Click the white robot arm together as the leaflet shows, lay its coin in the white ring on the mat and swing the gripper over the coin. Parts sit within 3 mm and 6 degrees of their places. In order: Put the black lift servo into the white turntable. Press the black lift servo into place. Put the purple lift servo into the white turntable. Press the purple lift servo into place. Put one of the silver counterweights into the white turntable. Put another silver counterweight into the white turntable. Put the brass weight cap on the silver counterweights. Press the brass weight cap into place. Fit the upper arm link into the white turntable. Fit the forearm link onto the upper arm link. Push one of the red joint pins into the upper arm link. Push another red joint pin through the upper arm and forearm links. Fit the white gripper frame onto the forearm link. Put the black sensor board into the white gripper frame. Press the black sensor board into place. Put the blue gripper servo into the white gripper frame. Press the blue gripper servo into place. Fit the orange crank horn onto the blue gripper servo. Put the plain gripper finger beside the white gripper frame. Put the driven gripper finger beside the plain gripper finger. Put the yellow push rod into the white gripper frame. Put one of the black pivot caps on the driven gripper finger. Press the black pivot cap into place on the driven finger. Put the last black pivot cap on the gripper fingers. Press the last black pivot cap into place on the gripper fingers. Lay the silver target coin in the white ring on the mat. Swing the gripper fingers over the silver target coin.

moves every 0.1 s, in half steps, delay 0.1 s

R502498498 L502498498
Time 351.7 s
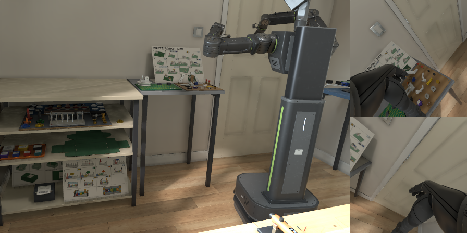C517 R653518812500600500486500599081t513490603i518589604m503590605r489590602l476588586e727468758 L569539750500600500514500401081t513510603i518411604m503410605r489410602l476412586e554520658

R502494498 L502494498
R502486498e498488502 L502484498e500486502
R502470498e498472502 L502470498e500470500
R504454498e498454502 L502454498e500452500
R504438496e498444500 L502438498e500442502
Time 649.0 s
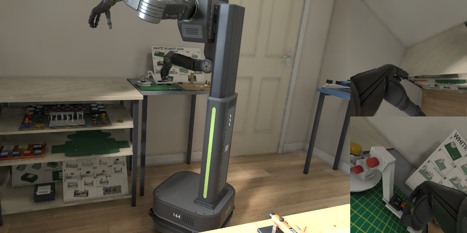C517 R485588771501600503468497595006t515526591i515553592m505537561r492534552l482533548e560551712 L416502609500600500587500450081t513510603i518411604m503410605r489410602l476412586e479482540

R502458502m500500501
R504468502r500501502l501499502
R502480500l501500501
hold
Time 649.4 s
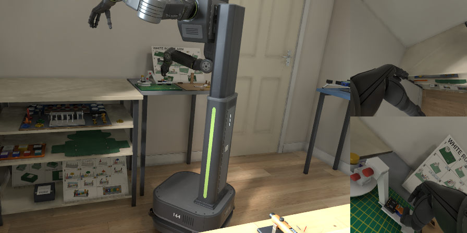C517 R485582772500600503468497595006t515526591i515553591m505536562r492534555l482533549e559551713 L416502609500600500587500450081t513510603i518411604m503410605r489410602l476412586e479482540

R502496500l500500501
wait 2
Ri500500501
Rt500497503i499504505
Rt500488511i498515512
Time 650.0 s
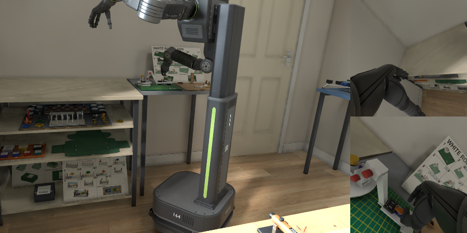C517 R485582772501600503468497595006t515526591i515553592m505536562r492534556l482533550e559551713 L416502609500600500587500450081t513510603i518411604m503410605r489410602l476412586e479482540

Rt499476514i497528513
Rt499471510i499528507
Rt499475502i501521499
Rt499485498i501509498
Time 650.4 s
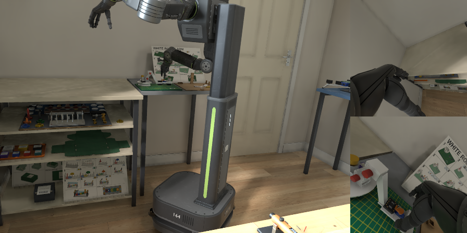C517 R485582772501600503468497595047t514500605i512583606m505537562r492534556l482533550e559551713 L416502609500600500587500450081t513510603i518411604m503410605r489410602l476412586e479482540

Rt499493498
hold
hold
hold
R502500500500478500500t500503501i500496501e526496525
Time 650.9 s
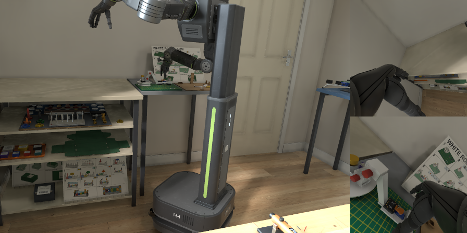C517 R485582772501600503468497595060t513490603i513589604m505537562r492534556l482533550e559551713 L416502609500600500587500450081t513510603i518411604m503410605r489410602l476412586e479482540

R502500500500454498500t500511501i500489501e551490551
R504500500500436498500t500516501i500484501
R504498500500426498500t500514500i500486500e574472585
R506498501500424500500t500512500i500487500
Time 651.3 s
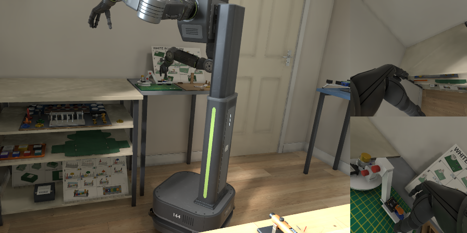C517 R485582772501600504448498585042t513502605i513576605m505537562r492534556l482533550e565550718 L416502609500600500587500450081t513510603i518411604m503410605r489410602l476412586e479482540

R504498500500422500500t500512500i500487500
R504498500500422500500t500515500i500487500
R504498500500422500500i500493500
R506498501500424500500i500496500
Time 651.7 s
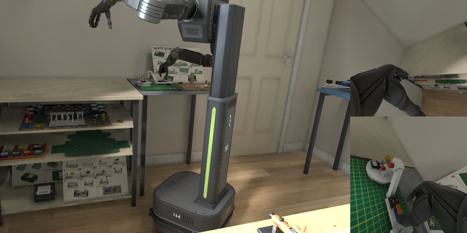C517 R486582772501600505418498557019t513517605i513560605m505537562r492534556l482533550e575544731 L416502609500600500587500450081t513510603i518411604m503410605r489410602l476412586e479482540

R506498501500424500500t500502500i500497500
R506498501500424500500t500502499i500496499
R504498500500422502500t501517495i502482495m500500498r500500498l500500498
R504498500500424502500t500505499i500495499m499500500r500500499l500500499
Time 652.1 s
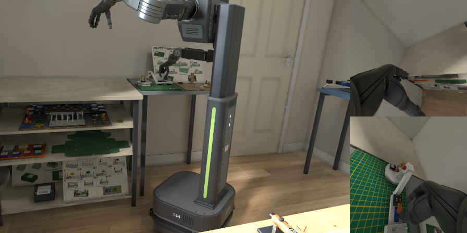C517 R486582771500600505402499519011t513522604i513556605m505537562r492534556l482533550e580536744 L416502609500600500587500450081t513510603i518411604m503410605r489410602l476412586e479482540

R504498502500424502500t501516495i502486495m500500498r500500498l500500498
R504496502500424502500t500491503i499510503m500500501r500500501l500500501
R506496503500424502500m500500501
R504496502500424502500t499489503
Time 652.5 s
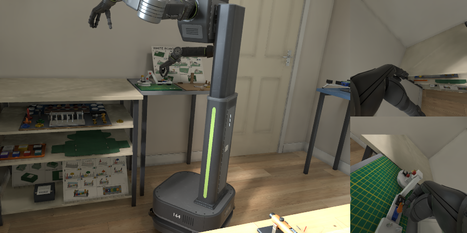C517 R486582771497600505402498478000t513530603i514549603m505536561r492534555l482533549e580527755 L416502609500600500587500450081t513510603i518411604m503410605r489410602l476412586e479482540

R504498500502422502500
R502498500502422502500
R502498500502422502500t500499500
R502496500500424502500
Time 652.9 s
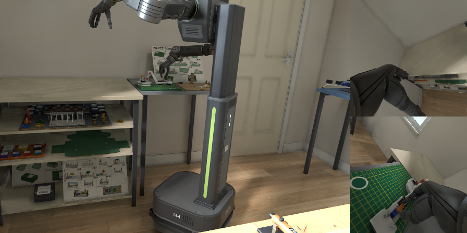C517 R486582771494600504420498441011t513523604i513556605m505537562r492534555l482533550e575524759 L416502609500600500587500450081t513510603i518411604m503410605r489410602l476412586e479482540

R504498498500424502500e440484522
R504498498500424502500e437472530
R504498500502424502500e434464534
R504498502502424500500e433464530
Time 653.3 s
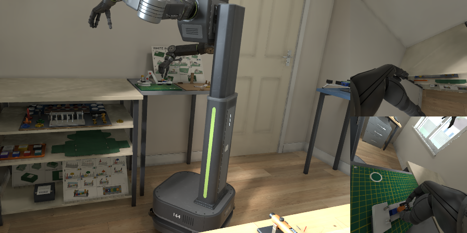C517 R487582771492600502450498413012t513522604i513556605m505537562r492534555l482533550e566522762 L416502609500600500587500450081t513510603i518411604m503410605r489410602l476412586e479482540

R504498502502426500500e431458530
R504502502500438500500e439460524
R504504502500454500500e450464519
R504504502500474500500
